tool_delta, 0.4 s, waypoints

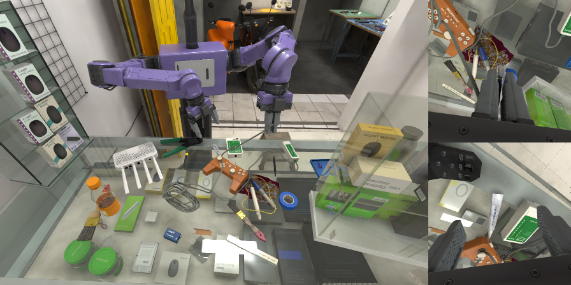R -31 511 662, 30 95 -8, 72 -17 67, 94. L 184 401 511, 2 98 -22, 99 1 12, 10. Base. Camera 1608, 0 67 74, 100 1 0

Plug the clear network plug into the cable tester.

R476523520510508527500 L492512500500501501490 B500500500
